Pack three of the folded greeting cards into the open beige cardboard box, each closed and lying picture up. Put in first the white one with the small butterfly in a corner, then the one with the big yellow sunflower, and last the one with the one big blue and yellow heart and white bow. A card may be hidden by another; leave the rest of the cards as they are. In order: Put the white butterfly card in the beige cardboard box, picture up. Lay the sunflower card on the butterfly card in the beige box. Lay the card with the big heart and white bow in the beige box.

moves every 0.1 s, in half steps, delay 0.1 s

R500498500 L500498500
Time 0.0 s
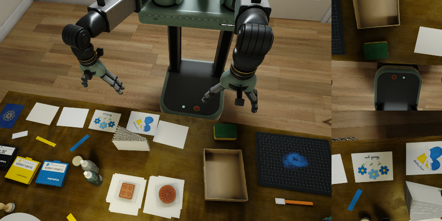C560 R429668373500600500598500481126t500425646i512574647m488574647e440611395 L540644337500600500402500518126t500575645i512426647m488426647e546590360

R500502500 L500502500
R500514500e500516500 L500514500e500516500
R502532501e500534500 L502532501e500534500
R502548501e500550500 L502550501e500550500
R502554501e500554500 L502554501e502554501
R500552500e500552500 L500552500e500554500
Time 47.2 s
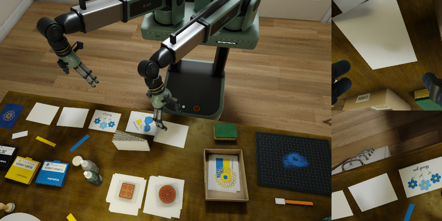C560 R399677394500600500590500457126t500425646i512574647m488574647e415623412 L492704356530588462563512577084t500551646i512450647m488450647e491651397

L410538576467446534500
L416540568467446536500
L428540554466446538500
L442540542466448538500
L457536527469454537500
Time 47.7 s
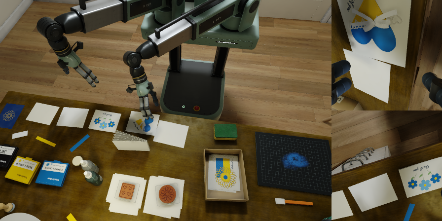C560 R399677394500600500590500457126t500425646i512574647m488574647e415623412 L472713372526584452520544587084t500551646i512450647m488450647e477660416

L472534517473460536500
L483530508476464533500
L491526502479470529500
L496516499486480521500
L500508500
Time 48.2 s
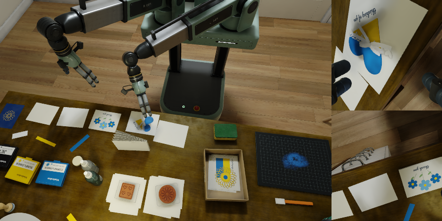C560 R399677394500600500590500457126t500425646i512574647m488574647e415623412 L465720376522578442480562576084t500551646i512450647m488450647e473669424

hold
hold
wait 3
L502496499
hold
hold
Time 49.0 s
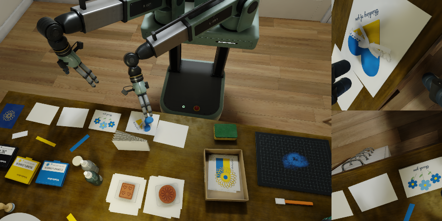C560 R399677394500600500590500457126t500425646i512574647m488574647e415623412 L465722376520578440474563573084t500551646i512450647m488450647e474671425

hold
L501518498
L501536498502498501500
L501546498
L501542498
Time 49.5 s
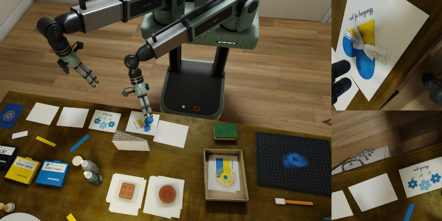C560 R399677394500600500590500457126t500425646i512574647m488574647e415623412 L465725376521578441474563573084t500551646i512450647m488450647e474673424

L501530498
L500520500
L498510508
L496506515
L495502524
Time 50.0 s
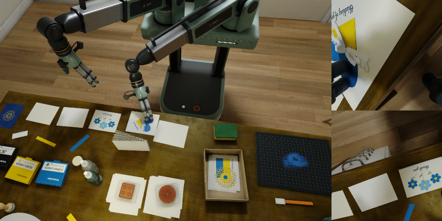C560 R399677394500600500590500457126t500425646i512574647m488574647e415623412 L464731376521578441474563573087t500551646i512447646m488447646e473678424

L495502532i500504501
L500500537m500505501
L504500538i500505501
L506498537i500506501m500506501
L507496535i500507501m500506501
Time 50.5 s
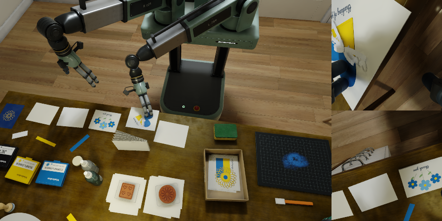C560 R399677394500600500590500457126t500425646i512574647m488574647e415623412 L464731383521578441474563573087t500551646i512446647m488447646e473678429

L505486524m500507501
L503476511i500507500m500506500
L501478502m500505500
L500486500i500499500m500499500
Li500497500m500497500
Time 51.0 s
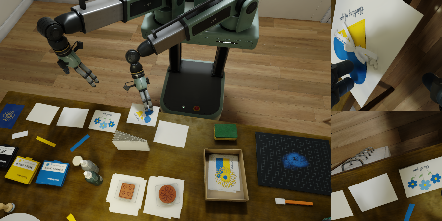C560 R399677394500600500590500457126t500425646i512574647m488574647e415623412 L464728387521578441474563574081t500551646i512454647m488453647e474675433

Li500496500
hold
Lt500493500i500505500m500505500
L501496498497498497500t500487500i500511500m500511500
L500494494493498496500i500511500m500511500
L498494493491500495500t500492500i500511500m500511500
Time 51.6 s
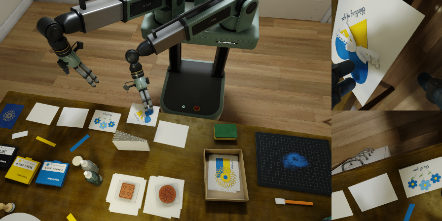C560 R399677394500600500590500457126t500425646i512574647m488574647e415623412 L464727387522577440474563573069t500543646i512457647m488457647e474675433

L498494491490500497500t500494500i500512500m500512500
L500494494490500497500t500489500i500512500m500512500
L500492492490500497500t500488500i500513500m500513500
L500492492491500495500t500487500i500512500m500512500
L498492491489500495500t500494500i500506500m500506500
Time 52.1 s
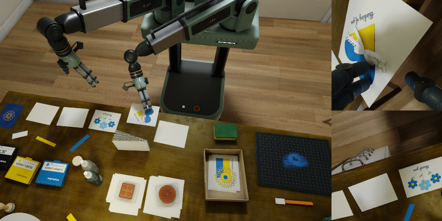C560 R399677394500600500590500457126t500425646i512574647m488574647e415623412 L464726385524572435476569568037t500529646i512474647m488474647e472677435

L498494493488500497500t500494499i500505499m500505499
L498494493490500497500m500503499
L498494493490500497500t500493498i500506498m500505498
L498494493490498497500t500500501i500501500m500500501
Lt500497499i500502499m500502499
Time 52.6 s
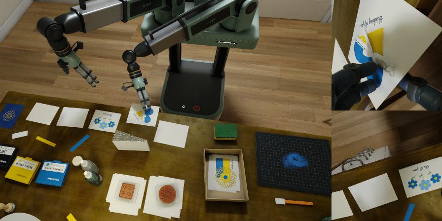C560 R399677394500600500590500457126t500425646i512574647m488574647e415623412 L463725383526566430478575562020t500519645i512482646m488482646e470679436

L501496496496500499500t500501501i500499501m500499501
hold
hold
hold
L501498502t500495500i500505500m500505500
hold
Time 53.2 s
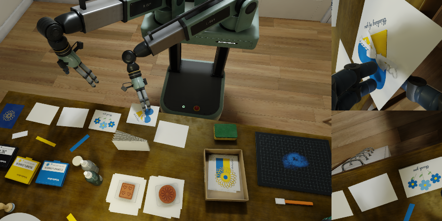C560 R399677394500600500590500457126t500425646i512574647m488574647e415623412 L463724382527564428478577560022t500520646i512481647m488481647e469680436

L499498504t500494500i500505500m500506500
Lt500495500i500505500m500506500
L499498502t500495500i500505500m500506500
L501498502t500499500i500501500m500506500
L501498502m500503499
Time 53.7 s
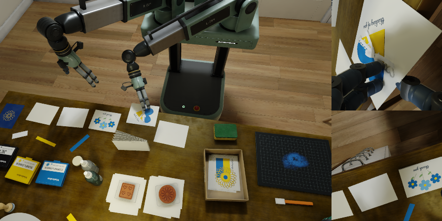C560 R399677394500600500590500457126t500425646i512574647m488574647e415623412 L463724383527564428478577560008t500513646i512486648m488489647e469679436

L501498504t500495498i500505498m500503498
L499498504502498501500t500489496i500508497m500505497
Lt500487494i500510496m500508496
L499496502t500489495i500510496
L501496502i500511496
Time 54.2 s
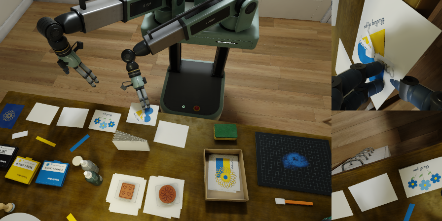C560 R399677394500600500590500457126t500425646i512574647m488574647e415623412 L463724384527564428478577560006t500511645i512487647m488489646e469679437

L502490501m500509497
L500482500
L502462494
L505442491
L510420480
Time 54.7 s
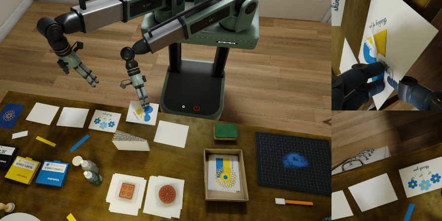C560 R399677394500600500590500457126t500425646i512574647m488574647e415623412 L463719384527564428478577560001t500509644i512490646m488491646e469677437

L513410470
L514412466500506500500
L516422467499512498500t500494498i500504499m500507497
L521440471500522494500t500494498
L527456470498530491500
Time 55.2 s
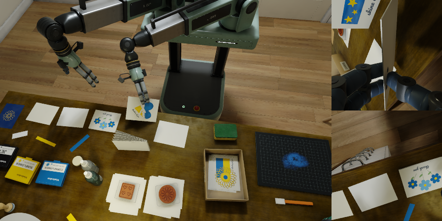C560 R399677394500600500590500457126t500425646i512574647m488574647e415623412 L465701377524564427481577561000t500507643i512493645m488493645e472662433

L543466458499542489500i500505498
L562470443499550489500
L581474428499554489500
L594476419498552491500
L600480412496550491500
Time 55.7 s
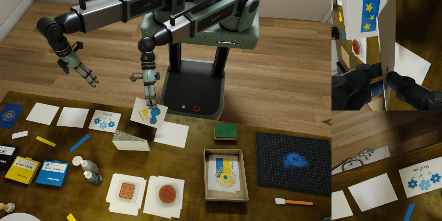C560 R399677394500600500590500457126t500425646i512574647m488574647e415623412 L477695366504563423509577563000t500507644i512493645m488494645e492656428

L603482409496546493500
L603484411495544495500
L600486412495540496500
L595486417495536496500
L589488421495532496500
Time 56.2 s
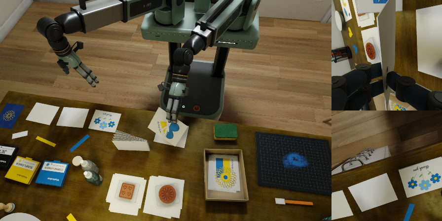C560 R399677394500600500590500457126t500425646i512574647m488574647e415623412 L499691346480562424533578554000t500507644i512493645m488494645e523654414

L584490426495532496500
L581490429494530498500
L581490429492530498500m500507497
L581488428492530498500
L584490424492532500500
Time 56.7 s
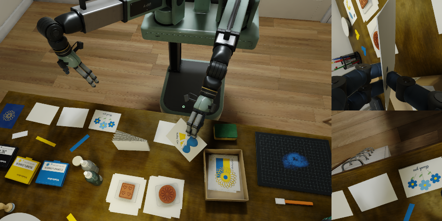C560 R399677394500600500590500457126t500425646i512574647m488574647e415623412 L517689330464559428545579542000t500507644i512493645m488494645e545653399

L590492420492536500500
L595494415490540499500
L598494412485544500500
L598500414482550499500
L592508420479554500500
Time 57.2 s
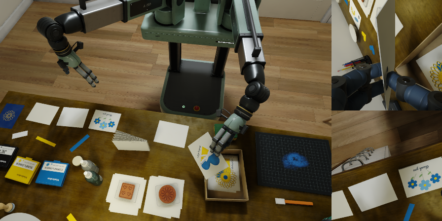C560 R399677394500600500590500457126t500425646i512574647m488574647e415623412 L537688311444554438555581521000t500507644i512493645m488494645e569654377

L570516437477554500500
L548522457479548500500
L524518480485532500500
hold
hold
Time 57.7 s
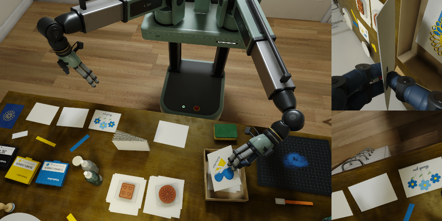C560 R399677393500600500590500457126t500425646i512574647m488574647e415623412 L549692301425547453557582490000t500507644i512493645m488494645e591661355

hold
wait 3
L498500499
hold
L498500499
hold
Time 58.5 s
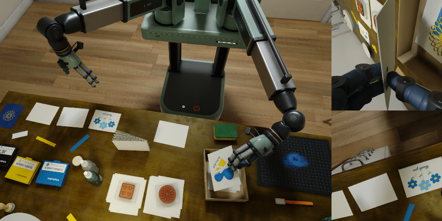C560 R399677394500600500590500457126t500425646i512574647m488574647e415623412 L549692301425547453557581489000t500507644i512493645m488494645e592662354

hold
L496508493511512499500
L494520484520520497500
L494538484518520497500
L496552493
L496558501
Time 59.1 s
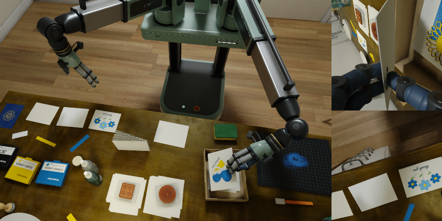C560 R399677393500600500590500457126t500425646i512574647m488574647e415623412 L548695299422551464557582491000t500507644i512493645m488494645e592663346

L498552501
L500540500504498493500
L502528501506494485500
L504518501512490474500
L506510500513488468500
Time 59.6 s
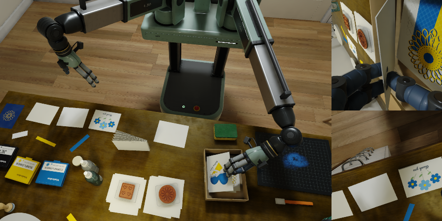C560 R399677393500600500590500457126t500425646i512574647m488574647e415623412 L547706299423555466560580493000t500507644i512493645m488494645e591670344

L506506500517486463500
L504506499517486461500
L504508499518484459500
L505510497518486459500
L507512498519486462500
